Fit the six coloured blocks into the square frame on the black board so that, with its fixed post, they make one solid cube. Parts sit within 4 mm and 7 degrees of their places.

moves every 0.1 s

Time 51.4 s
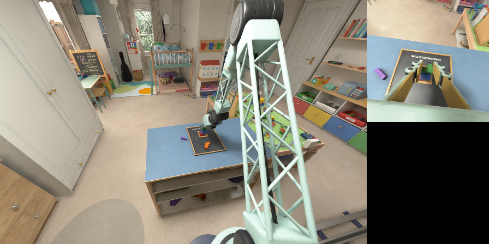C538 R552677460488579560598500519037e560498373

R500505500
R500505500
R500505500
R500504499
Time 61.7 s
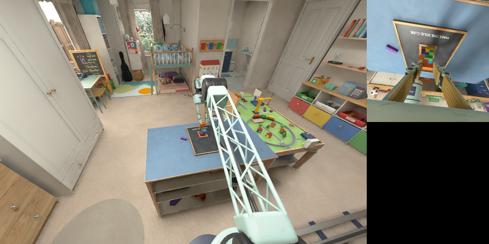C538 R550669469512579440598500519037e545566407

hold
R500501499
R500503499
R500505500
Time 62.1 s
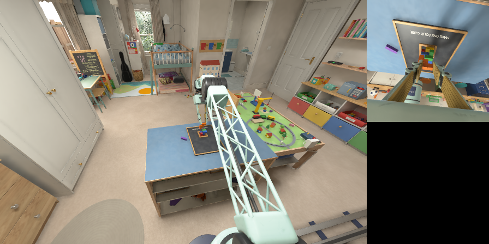C538 R550670468512579440598500519037e545566407

R500506501
R500506500
R500505500
R500505500
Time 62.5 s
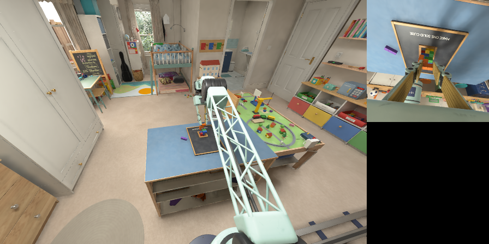C538 R550672469512579440598500519037e545568407

R500505500
R500505500
R500505500
R500505500
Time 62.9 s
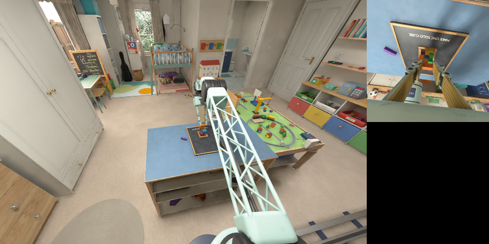C538 R550674469512579440598500519037e545569407

R500505500
R500505500
R500506500
R500506500
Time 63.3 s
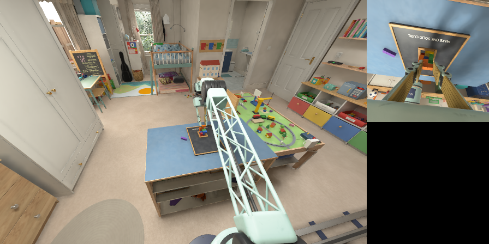C538 R550677469512579440598500519037e545570408

R500506500
R500505500
R500505500
R500505500
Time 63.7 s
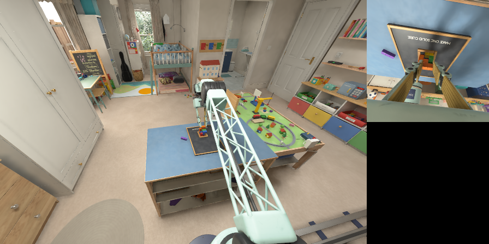C538 R550679469512579440598500519037e545572408

R500505500
R500505500
R500505500
R501505499
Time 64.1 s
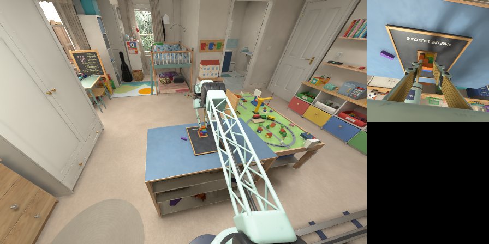C538 R550681468512579440598500519037e545573408

R501505499
R501505499
R501505500
R500505500
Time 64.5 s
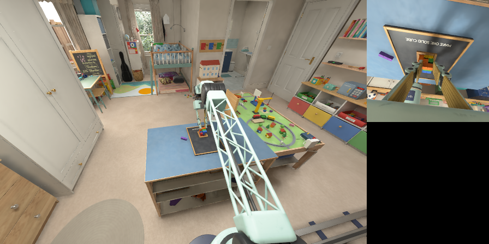C538 R550683468512579440598500519037e545574408

R500505500
R500504500
hold
hold
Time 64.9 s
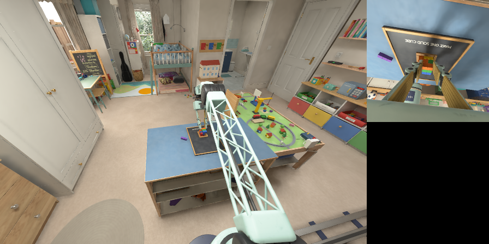C538 R550685468512579440598500519037e545575409

hold
R500501500500500500515
hold
hold
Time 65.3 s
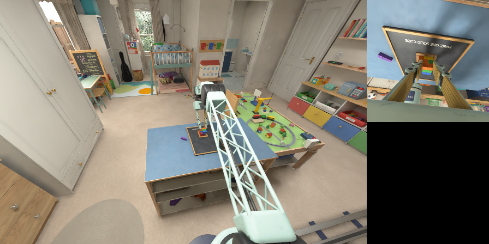C538 R550685468511579440598500519039e545575409

hold
hold
hold
hold
hold
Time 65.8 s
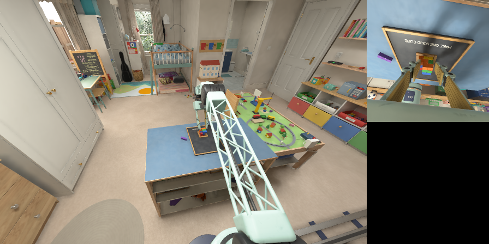C538 R550685468512579440598500519052e545575409

R499491506501500500521
R496483511502501499500
R489480508505502493500
R482484500509503486500
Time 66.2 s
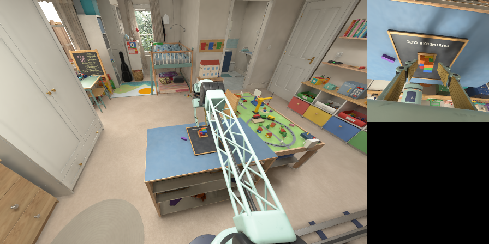C538 R547679471515581444598493517073e543573408

R477486492513503483500
R476490487516503483500
R475493484518503484500
R473495482520502486500
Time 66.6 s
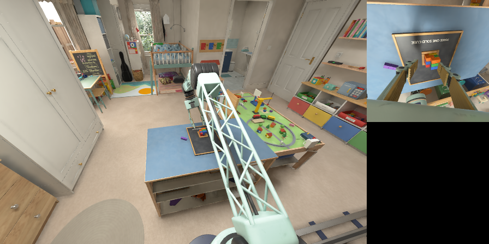C538 R537676465533586461594467507073e529547399

R472496480522502488500
R470498478524502492500
R469500476525502496500
R468501474525502500500
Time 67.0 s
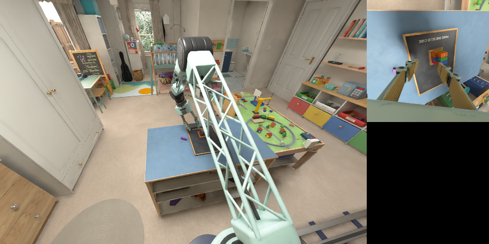C538 R525676456543590491589456490073e515521384

R467504473523504506500
R467506473522505512500
R468509473519506516500
R469512473515508519500
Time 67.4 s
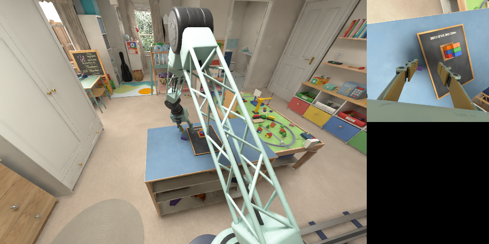C538 R513678446532594515593473475073e509503370

R472517477511509520500
R480521483506508518500
R488522490502506514500
R496519498
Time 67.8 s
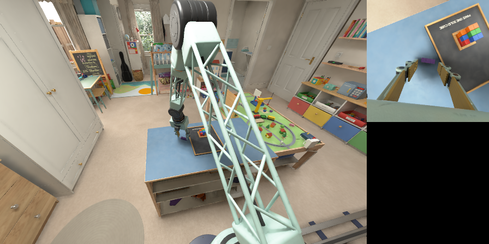C538 R503687438511596525593499462073e510499367

R501513501
hold
hold
R501501500500500501500
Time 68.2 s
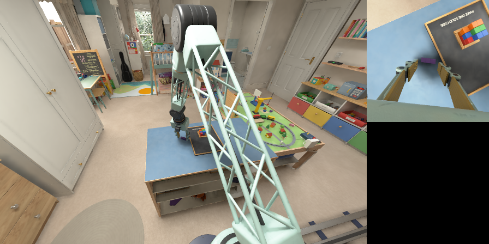C538 R503689438510596524593500462073e511501369

hold
hold
R501505502
R502511503
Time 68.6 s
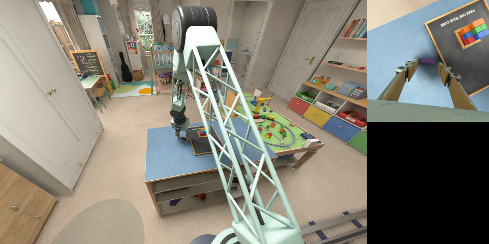C538 R503691439509597524592500462073e512502370

R502513504
R501510503
R500507502
R500506502
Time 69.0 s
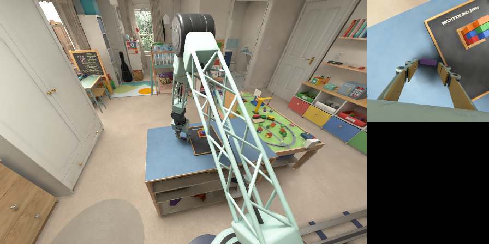C538 R504695440510597524593500462073e511506373

hold
hold
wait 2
R500500500500500500460
R500500500500500500460
